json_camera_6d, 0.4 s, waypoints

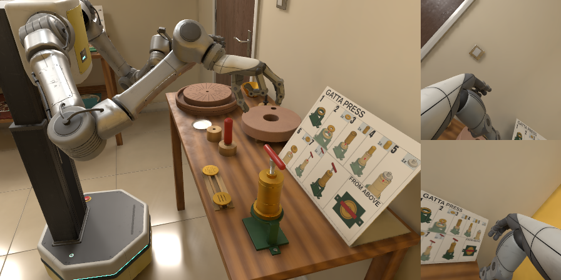R 128 -95 768, 40 85 36, 85 -20 -48, 69, tips 12 8 133, 25 93 135, 7 94 136, -11 44 71. L 2 -364 1205, 68 50 -54, -73 57 -39, 104, tips 9 10 133, 25 -112 135, 6 -113 135, -11 -113 131. Base. Camera 646, 0 -85 -52
{"right": {"position": [0.128, -0.095, 0.768], "rotation": [0.337, -0.497, 0.800, 0.854, -0.196, -0.481], "gripper": 0.069, "thumb": [0.012, 0.008, 0.133], "index": [0.025, 0.093, 0.135], "middle": [0.007, 0.094, 0.136], "ring": [-0.011, 0.044, 0.071]}, "left": {"position": [0.002, -0.364, 1.205], "rotation": [-0.113, -0.657, -0.746, -0.727, 0.567, -0.389], "gripper": 0.104, "thumb": [0.009, 0.010, 0.133], "index": [0.025, -0.112, 0.135], "middle": [0.006, -0.113, 0.135], "ring": [-0.011, -0.113, 0.131]}, "base": [0.000, 0.000, 0.000]}

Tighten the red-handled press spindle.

{"done": true}
